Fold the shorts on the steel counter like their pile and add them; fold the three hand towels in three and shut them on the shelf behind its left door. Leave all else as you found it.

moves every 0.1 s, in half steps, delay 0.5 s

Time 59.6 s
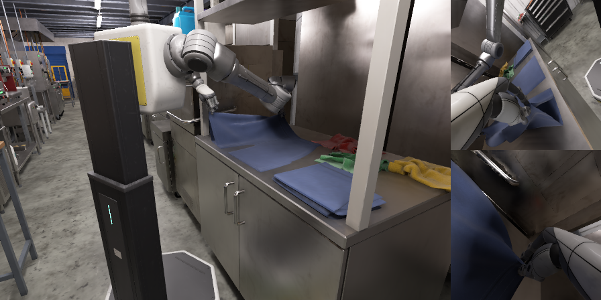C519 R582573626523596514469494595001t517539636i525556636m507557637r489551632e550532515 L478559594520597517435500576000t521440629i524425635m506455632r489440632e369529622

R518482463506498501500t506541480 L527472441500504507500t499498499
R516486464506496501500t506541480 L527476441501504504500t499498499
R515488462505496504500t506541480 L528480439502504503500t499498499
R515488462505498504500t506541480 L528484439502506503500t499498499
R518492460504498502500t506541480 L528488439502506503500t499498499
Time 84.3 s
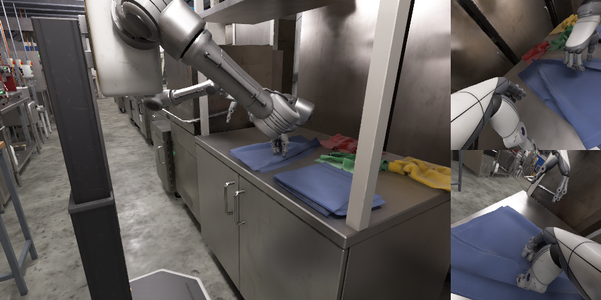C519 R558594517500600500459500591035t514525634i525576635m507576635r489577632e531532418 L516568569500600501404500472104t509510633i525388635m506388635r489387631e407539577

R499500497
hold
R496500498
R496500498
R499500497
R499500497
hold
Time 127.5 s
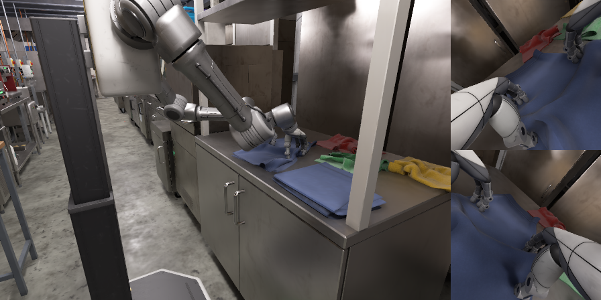C519 R575599522500600501576499564065t512509634i525590635m507591635r489590632e517543426 L550599564501600501410502456066t512489634i525410635m507405635r489413631e438548555

R498508495t501505500i500495500m500495500r500494500 Lt501496500i500505500m500505500r500505500
Rt501505500i499495500m500495500r500494500 Lt501496500i500505500m500505500r500505500
R500506496498502499500t501505500i499495500m500495500r500494500 Lt501496500i499505500m500505500r500505500
Rt501505500i499495500m500495500r500494500 Lt501495500i499505500m500505500r500506500
R500508496t501505500i500495500m500495500r500494500 Lt501495500i499505500r500506500
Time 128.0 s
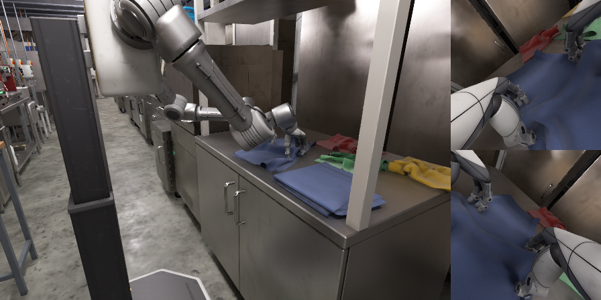C519 R575599522500600501576499564055t512513634i525584635m507584635r489582632e517543426 L550599564502600501410502456057t513485634i525414635m507410635r489421631e438548555

Rt501505500i500495500m500495500r500494500 Lt501495500i500505500m500504500r500506500
Rt501505501i500495500m500495500r500494500 Lt501495500i500505500m500504501r499506499
Ri499494500m500495500r500494500 Lt501495500i500506500m500504501r499507499
Rt501506500i499494500m500495500r500494499 Lt501495500i499506500m500505500r500506500
R500508496t501507500i499494500m500495500r500494499 L496508500t501494500i499506500m500505500r500505500
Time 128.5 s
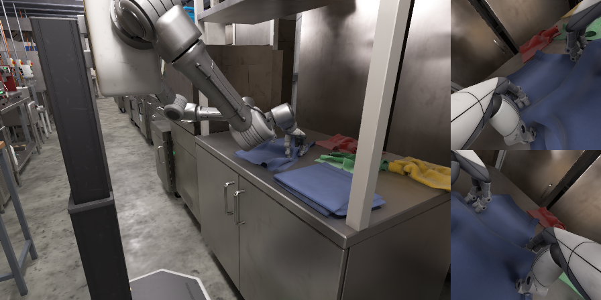C519 R575599522500600501577499564045t513517634i525578635m507577635r489573632e516543426 L550599564501600501410501456047t513481634i525420635m507416635r489428632e438548556

R500506496t501508500i500493500m500495500r500494500 Lt501494500i499507500m499505500r500506500
Rt501507500i500493500m500495500 Lt501494500i500507500m499505500r500506500
R500508496t501507500i500492500m500494500r500495500 Lt501493499i500508499m500505500r500506499
Rt501508500i499492499m500494500r500494500 Lt501493499i500508499m500505500r500507499
Rt501508500i499491499m500494500r500494500 L496508500t501493499i499503499m500505500
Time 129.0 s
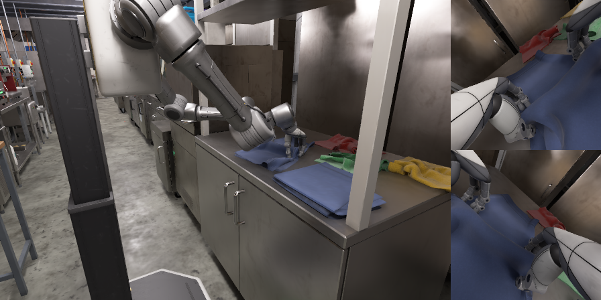C519 R575599522500600501577499564034t514521635i525572636m507570635r489564632e516543426 L550599564501600500410501456036t514475634i525426636m507421635r488437632e438548556

R500506496t501508500i499491499m500494500 Lt501494500m500505500
Rt501504499i500492499m500494499 Lt500499500m500505500
R500508496i500491498m500493499 Lm500505500
Rt502513497i498493498m499496498 L496508500m500506500
Rt503526492i496488495m499494496
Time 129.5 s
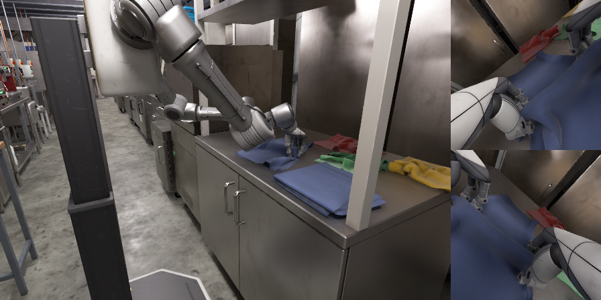C519 R575599522500600501577499564017t515530635i526564636m507561636r489555632e516543426 L550599564501600500410501456023t515470635i526433636m507429635r488444632e438548556

R500506496t505538485i495483491m499491494 Lt501489498i500503499m500502499r500493500
R500506496t505539483i495480490m499489494 Lt503476493i499510497m500505497
Rt505537483i495480490 Lt504465487i498516494m499509496
Rt505537483 Lt504467485i497517493m499510496
Rt505537483m500487493 Lt503472486i497516493m499510496r500501499
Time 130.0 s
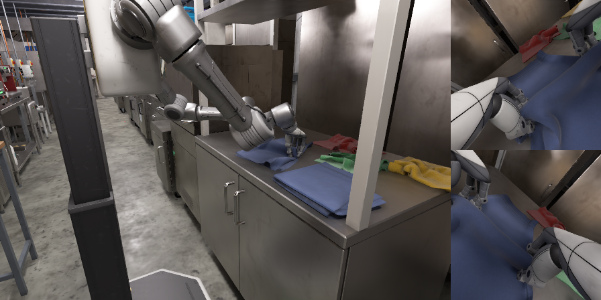C519 R575599522500600501577499564007t515532635i526555636m507555636r489552632e516543426 L550599564501600500410501456020t515470635i525434635m507434636r488447632e438547556

Rt505536483i495479490 Lt503472487
Rt505537483i495478490 Lt503473487i498517493m500510496
Rt505537483 Lt503472487r500502500
Rt505537483 Lt503472486i498518493m500511496
R500508496t505537483i495477490m497487494 Lt503472486
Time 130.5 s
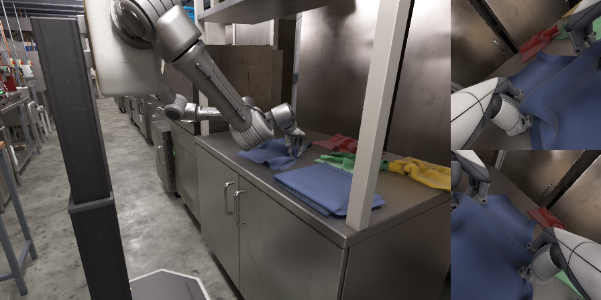C519 R575599522500600501577499564003t516538634i525556636m506557636r489552632e516544426 L550599563501600500410501456005t517458632i525438634m506436635r488439632e438548556

Rt505537483 Lt503471486r501502499
R500506496t505538483m497486494 Lt503471486r501503499
Rt505539482m498486493 Lt503471486
Rt505539483 Lt503471486m499511495
R500508496t505539482 Lt503471486
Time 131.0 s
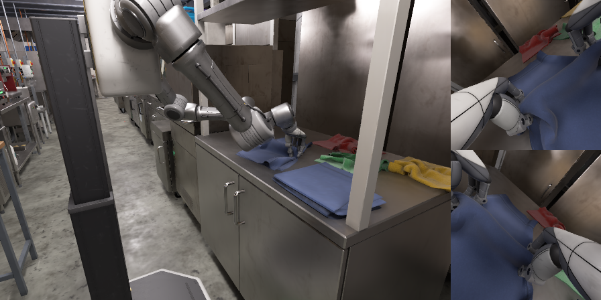C519 R575599522500600501577499564003t516538634i525556636m509557636r489552632e516544426 L550599563501600500410501456004t517458632i525438634m507437635r488440632e438548556

Rt505539482 L496506500t503471486
R500506496t505539482 Lt503471486
Rt505539482 Lt503471486
Rt505539482 L496508500t503471486
Rt505539482 Lt503471486
Rt505539482 Lt503471486
Rt505539482 Lt503471486
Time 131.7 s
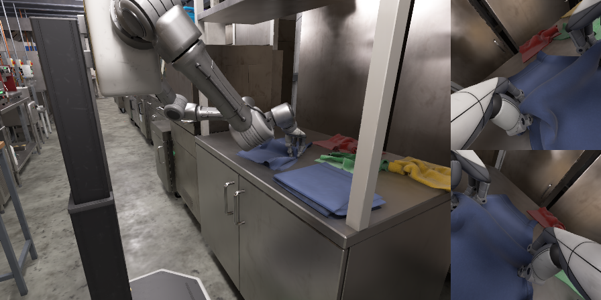C519 R575599522500600501577499564003t516537635i525555636m502556636r489551632e516543426 L550599563501600500410501456004t517458633i525438635m506437635r489441632e438548556

Rt505539482 Lt503471486
Rt505539482 Lt503471486
R500508496t505539482 Lt503471486
Rt505539482 Lt503471486
R500506496t505539482 Lt503471486
Rt505539482 Lt503471486
Rt505539482 Lt503471486
Rt505539482 Lt503471486
Rt505539482 Lt503471486
Rt505539482 Lt503471486
Rt505539482 Lt503471486
Rt505539482 Lt503471486
R500508496t505539482 Lt503471486
Rt505539482 Lt503471486
R500506496t505539482 Lt503471486
Rt505539482 Lt503471486
Rt505539482 Lt503471486
Rt505539482 Lt503471486
Rt505539482 Lt503471486
Rt505539482 Lt503471486
Rt505539482 Lt503471486
Rt505539482 Lt503471486
Rt505539482 Lt503471486
Rt505539482 Lt503471486
R500504496t505539482 L497506501t503471486
R500490496t505539482 L496492503t503471486
R500474496t505539482 L496474504498502504500t503471486
R498460495t505539482 L497462505t503471486
R498456495t505539482 L498454504500504500500t503471486
R496456494t505539482 L496452503503504499500t503471486m500510496
R498456495499502497500t505539482 L499454502503504499500t503471486
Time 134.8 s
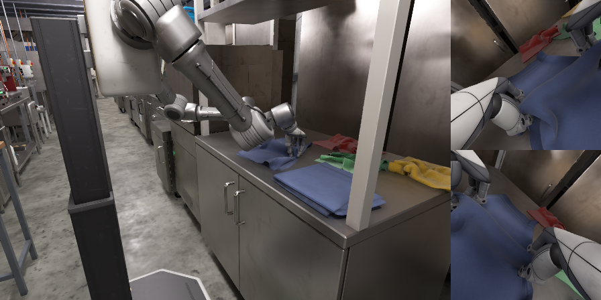C519 R575598522500600501577500564003t516537635i525555636m502556636r489551632e516543426 L550598563501600500410501456004t517458633i525439635m506437635r489441632e438548556

R498456495500502496500t505538482 L499456502504504497500t503471486
R497456496503502495500t505538482 L499456502504504496500t503471486i496518493
R497456496503502495500t505538482i494477489 L499456502504504496500t503471486m499511496
R497458496503502495500t505538482 L497456501504506496500t503471486i497519492
R497456496504504493500t505538482 L497456501504506496500t503470486r500502500
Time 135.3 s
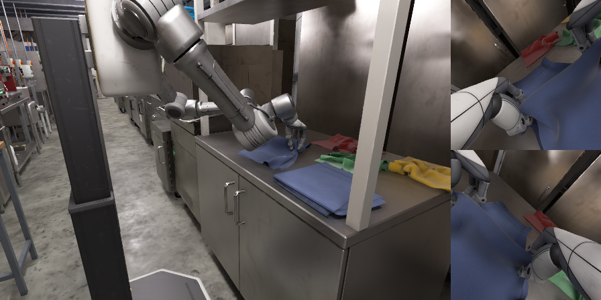C519 R575588522501600501577499564002t516537635i525556636m502556636r489551632e518543424 L550589564500600500409500458003t517457633i525438635m506438635r489442632e438546559

R496456494502504492500t505538482 L499456502504504496500t503470486i498520492m500511495
R496458494501502494500t505538482e513492497 L499456502505504494500t503470486r500502500e504484520
R497458496503502495500t505538482e513490497 L499454502505506494500t504469485r500502499e504484520
R497456496504502493500t505537482i493477489 L499454502504506496500t504468485m500512495r500503499
R497460496503502495500t505537482 L498458504504504496500t504468485
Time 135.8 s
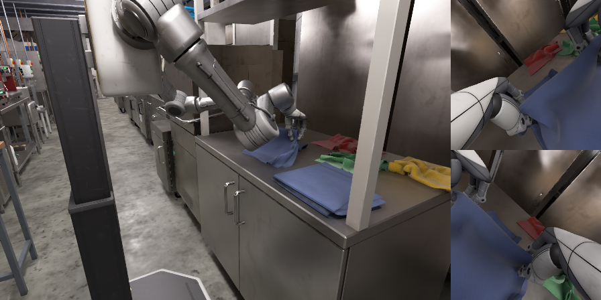C519 R574577522506600503578494562002t516538635i527556636m502556636r489551632e519542423 L550577565504600504407506463003t517458633i524438635m506439635r489442631e438544562

R497474496t505537482 L497472501504502497500t504468484i495520491
Rt505537483 Lt504468484m499513494r500503499
Rt505537483 Lt504468484i496521491
Rt505537483 Lt504468484
Rt505537483 Lt504468484
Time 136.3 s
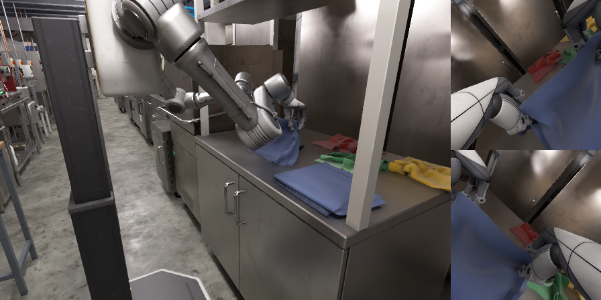C519 R574566521512599505579487560002t517538634i526557637m502556636r489551632e520541422 L551566565510599508406512467003t517457633i526439636m507438636r489443632e437541566

R499498497501500498500t505537483 Lt504468484
Rt505537483 Lt504468484
Rt505537483 Lt504468484
R498498495t505537482 L499496502t504468484
R500478496501502498500t505537482 L500476500502500496500t504468484
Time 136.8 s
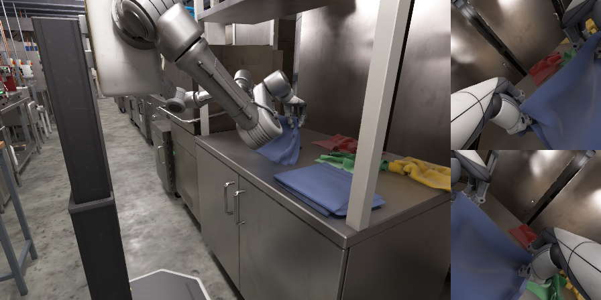C519 R574564521513599505579487559002t517539635i526557637m502556636r489551632e521541422 L551564565510599509406513468003t517457633i527439636m507438636r489444632e437540567

R502454496503502495500t505537482 L503450499502500492500t504468484
R502438496504502491500t505537483 L503436499501502489500t504468484
R500436496503502490500t505537483 L503432499501502489500t504468484
R500436496503502490500t505537482 L503432499501500489500t504468484
R503438495504502493500t505537482e520480505 L504432497500500491500t504468484m499513494
R509442487504502493500t505537483 L511438487500502491500t504468484
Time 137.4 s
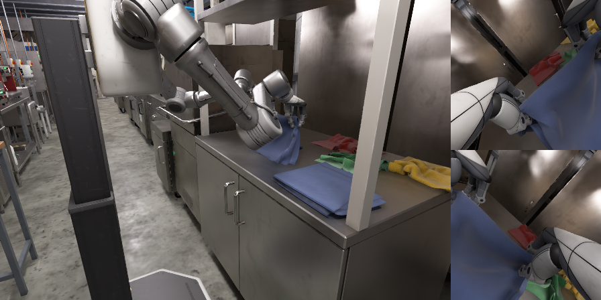C519 R574562521514599506580485559002t517539635i526558637m502556637r489551632e521541422 L551563565511599509406514468003t517457633i527439636m507438636r489444632e437540567

R517448475502502492500t505537483 L519446476500502491500t504468484
R522452464502502492500t505537483 L523450467500502491500t504468484
R524452461502502492500t505537483 L523452462497502492500t504468484e535486493
R525458459502504492500t505537482 L524456461497502492500t504468484e536488491
R525462459499504493500t505537482 L524462461497500492500t504468484e537490485
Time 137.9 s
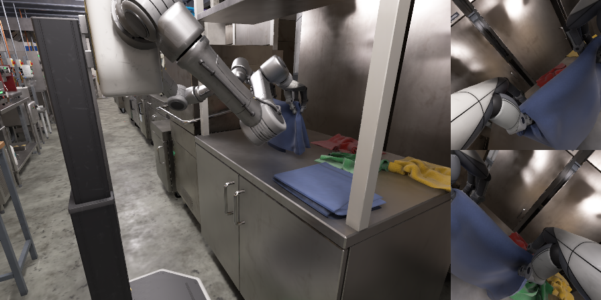C519 R575546521522597509579477557002t517539635i526558637m502556637r489551632e524538423 L553546565521597509408523469003t517457633i527439636m506438636r489444632e439537570

R528476454499504493500t505537482 L529474456497500492500t504468484
R532488449500504496500t505537483 L532488449496502494500t504468484
R534496445500504496500t505537483 L531494446498502495500t504468485
R534494445498506495500t505537483 L531494446498502495500t504468485
R533494447498506495500t505537482e509492460 L531496446496502494500t504468484
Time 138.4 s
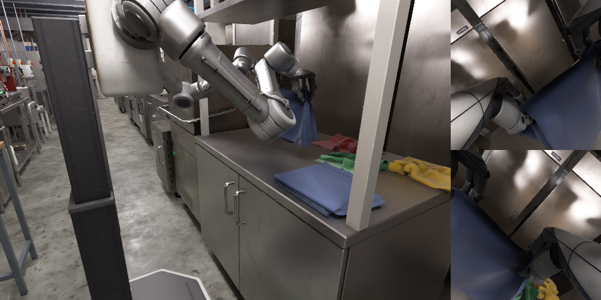C519 R582533513529595511578470554002t517539635i526558637m502556637r489551632e529535418 L560533557528596507409529470003t517457633i527439636m506438636r489444632e447534568

R533496447498504495500t505537482 L533496447496502494500t504468484i494521491r500503499
R531496446498504495500t505537482 L533494447498502495500t504468484
R531494446498506495500t505537483 L532496449498502495500t504468484i497522490
R533496447498506495500t505537483 L530496448496502494500t504468484i502523490m500512494r500502500
R533496447499506493500t505537483 L530496450496502494500t504468484
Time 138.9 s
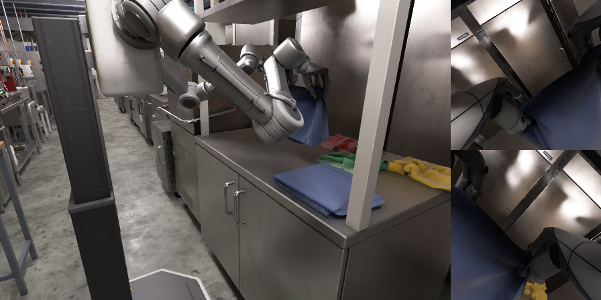C519 R591530500534594509579466551002t517539635i526558637m502556637r489551632e531534408 L569530544533594505411533470003t517457633i527439636m506438637r489444632e456534560

R530496448t505537482 L531496451t504468484e530486475
R530496448500502496500t505537482 L532498449497502496500t504467484i494521491r500503499e532474494
R532496449498502495500t505537482 L530496448496502496500t504466483m499514493e532470498
R532498449t505537483 L530498450496502496500t504465483i492519491e531466500
R531498446497502496500t505537483 L530496450496502496500t504465483i491517492r500503499e534458504
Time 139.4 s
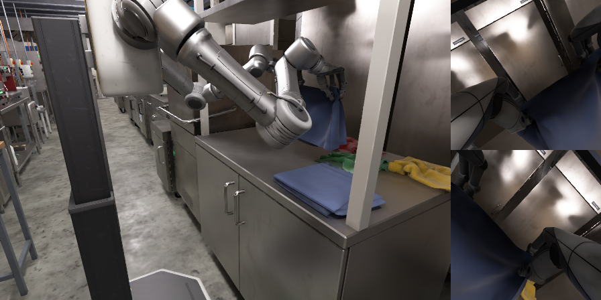C519 R600529485539592506580464548002t517539635i526558637m502556637r489551632e532532397 L579529530538593502412536471002t517457633i521438636m506440636r489445632e465534551

R530496448498502495500t505537482 L531496451496502494500t504465483e535462497
R532496449498502495500t505537482 L530498453t504465483m500514493e530476479
R532496449t505537483 L530498453497502496500t504465483e530486463
R530496448498502495500t505537483 L530496450496502496500t504465483e527488460
R531498446t505537482 L530498450496504496500t504465483i491518492
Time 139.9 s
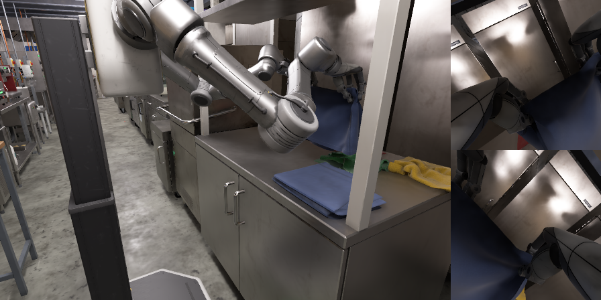C519 R610529471542591504579461547002t517539635i526558637m502556637r489551632e531531387 L588529515541591499413539471002t517459634i531443635m506439637r489445632e473528547

R529500447t505537482 L527500451497502496500t504465483
R525502445499500497500t505537483 L523502449497502496500t504465483
R522506444t505537483e493486465 L521504445t505464483r500503499
R520508443499502497500t505537483e491486464 L518508446t505464483
R503516450t505537482 L501516453501500498500t505464483
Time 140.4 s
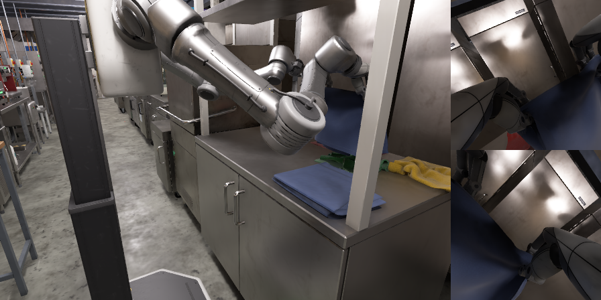C519 R620529457545589502578459546002t517539635i526558637m502556637r489551632e531528377 L598529501544590496414541471002t517458634i530442635m507439636r489445632e481522541

R481524462502500496500t505537482 L480524463501500494500t505464482m499515493
R465530471503500495500t505537483 L463532475501500494500t505464482
R455534478504500493500t505537483 L454536481501500494500t505464482
R452538480504500493500t505537483 L451540482502500492500t505464482r500503499e470540503
R454544479504500493500t505537482 L454542481502500492500t505464482
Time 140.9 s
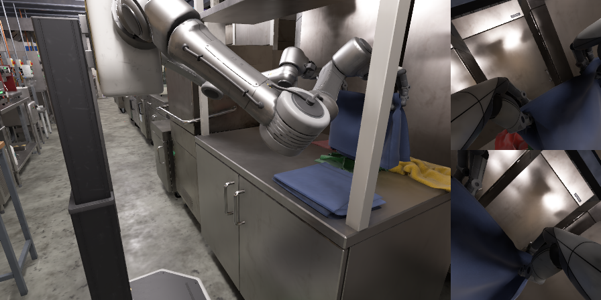C519 R627531442547588502578458546002t517539635i526558637m502556637r489551632e529525366 L606531486545589494414542471002t517459634i531443635m507439637r489445632e487519528

R456544480503502495500t505537483 L454544481503502495500t505464482
R456546480503502495500t505537483 L454546481503502495500t505464482
R456544480504500493500t505537483 L454544484501500494500t505464482
R454544479504500493500t505537483 L453546483501500494500t505464482
R454544479504500493500t505537483i494475489 L454544481501500494500t505464482
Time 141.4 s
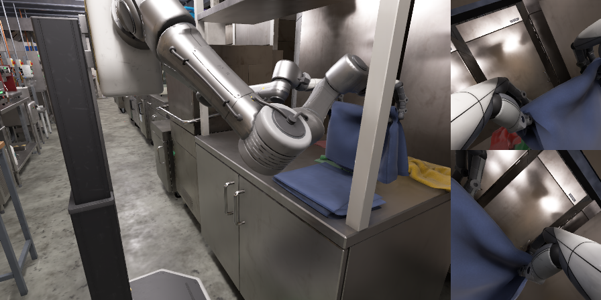C519 R620539434551586504576453545002t517539635i526558637m502556637r489551632e517532358 L598540478550586496416547472001t517458634i531443636m508439637r489445632e481528525

R454546479503500495500t505537482 L455544482501502494500t505464482e469528500
R456546480503500495500t505537482 L454544484504502493500t505464482e470524501
R457544483504500493500t505537482 L456544485504500493500t505464482e470526498
R470530487t505537482 L469530491t505464482
R487512496t505537482 L485510499t505464482
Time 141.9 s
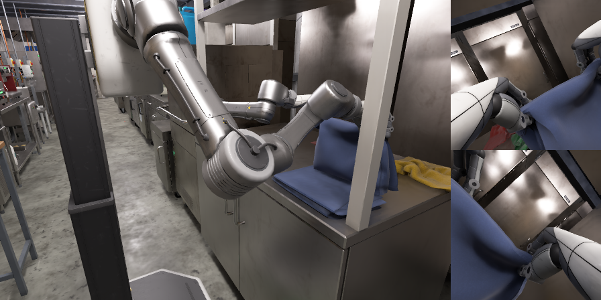C519 R609551428556583507573447543002t517539635i526558637m502556637r489551632e500542354 L587552473555583497419552473001t517458634i531443636m508439637r488446632e471539524

Rt505537482 Lt505464482
Rt505537482 Lt505464482
R497498501t505537482 Lt505464482
Rt505537482 Lt505464482
Rt505537482 Lt505464482
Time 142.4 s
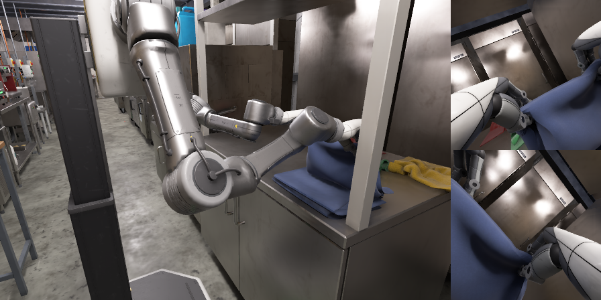C519 R599562423560580509570442542002t517539635i525557637m502556637r489551632e483550354 L577563468560580499423558474001t517458634i531443636m508439637r488446632e463546523

Rt505537482 Lt505464482
Rt505537482 Lt505464482
Rt505537482 Lt505464482
Rt505537482 Lt505464482
Rt505537482 Lt505464482
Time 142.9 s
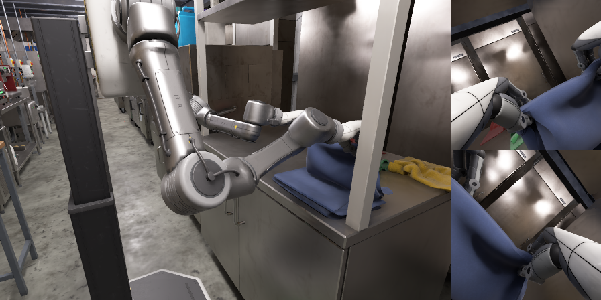C519 R599563423560580509570442542002t517539635i525557637m502556637r489551632e483550354 L577563468560580499422557474001t517458634i531443636m508439637r488446632e463546523

Rt505537482 Lt505464482
Rt505537482 Lt505464482
Rt505537482 Lt505464482
R492506498501502498500t505537482 L490506502501500498500t505464482
R481516493502502496500t505537482 L479516496500500496500t505464482
R471522490503500495500t505537482 L470522492500500496500t505464482
R470524489503500495500t505537482 L469524491501500494500t505464482
R470526489503500495500t505537482 L469526491501502494500t505464482
R472526488503500495500t505537482 L470526492503502495500t505464482
R473528491503502495500t505537482 L470526492502500496500t505464482
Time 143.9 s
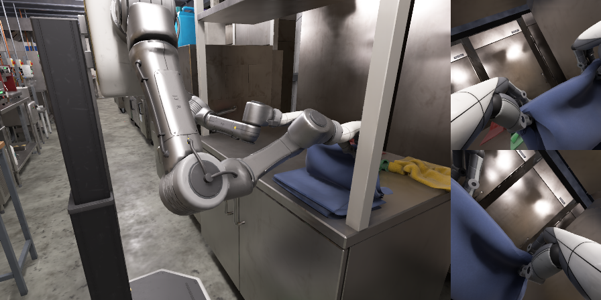C519 R598564423560579509570442541002t517539635i525557637m502556637r489551632e482551355 L576564467560580499423558474001t517458634i531443636m508439637r488446632e463546522

R473528491503502495500t505537482 L470526492500500496500t505464482e485508499
R471526490503500495500t505537482 L470526492501500494500t505464482
R470526489503500495500t505537482 L470526492501500494500t505464482
R470526487503502495500t505537482 L469526491503500495500t505464482
R472524488504502493500t505537482 L470526489503502495500t505464482
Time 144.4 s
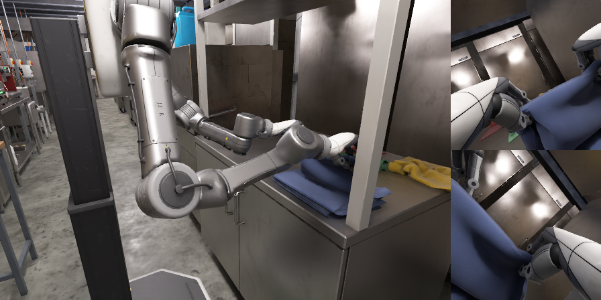C519 R591571420564576511567438540002t517539635i525557637m502556637r489551632e469555358 L569571464564576500426562475001t517458634i531443636m508439637r488446632e457550521

R472524488504500493500t505537482 L471524490501502494500t505464482
R472526488504500493500t505537482 L470526492501500494500t505464482
R472526488504500493500t505537482 L469526491502500492500t505464482
R470526487504500493500t505537482 L470524489502500492500t505464482
R478516491503500495500t505537482 L477518493503500495500t505464482
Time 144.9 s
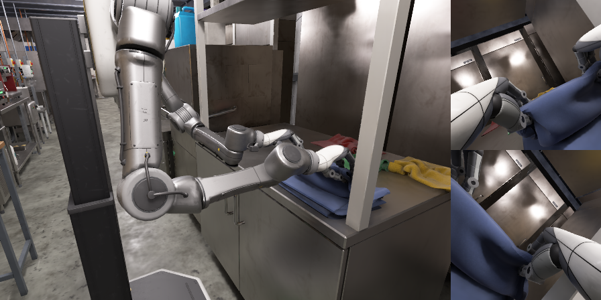C519 R584578416567573513565434538002t517539635i525557637m502557637r489551632e456560365 L562578461568573501429567476001t517458634i531443636m508439637r488446632e452553520

Rt505537482 L487508498t505464482
R497502501t505537482 L495502502t505464482
Rt505537482 Lt505464482
Rt505537482 Lt505464482
R497496501t505537482 Lt505464482
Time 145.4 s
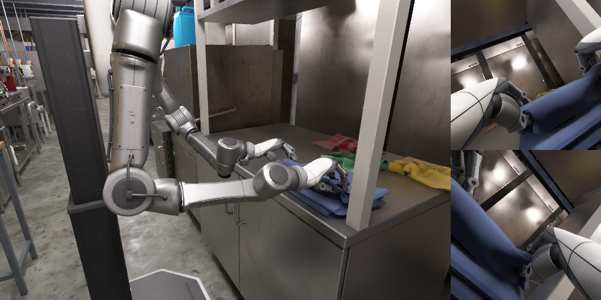C519 R577584413572568515560429536002t517539635i525557637m502557637r489551632e444562375 L555584457573568502434572477001t517458634i531443636m508439637r488446632e448556518

Rt505537482 Lt505464482
Rt505537482 Lt505464482
Rt505537482 Lt505464482
Rt505537482 Lt505464482
R495498502501500498500t505537482 L494500504t505464482
R490498502503500495500t505537482 L487500504502500496500t505464482
R485500504506500492500t505537482 L481500506502500492500t505464482
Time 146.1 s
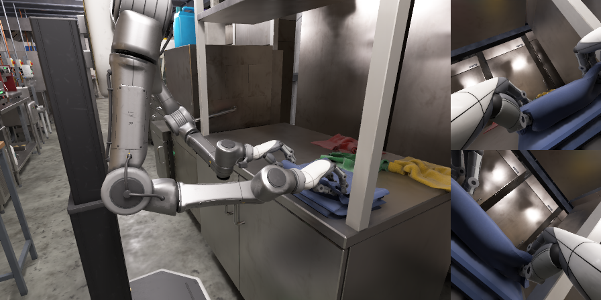C519 R577585413572568516560428536002t517539635i525557637m502557637r489551632e442562377 L555585457573568503434572478001t517458634i531443636m508439637r488446632e447556518

R482500504506500492500t505537482 L479500507503502490500t505464482
R485498504504500493500t505537482 L484500505504502493500t505464482
Rt505537482 L489500504t505464482
R497500501501502498500t505537482 Lt505464482
Rt505537482 Lt505464482
Rt505537482 Lt505464482
Rt505537482 Lt505464482
